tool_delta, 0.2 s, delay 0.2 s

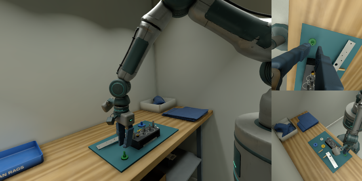R -80 297 547, -6 100 7, -67 -9 74, 20. Base. Camera 370, -1 13 99, 100 8 0

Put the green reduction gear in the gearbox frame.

R509491516500500500500 B500500500
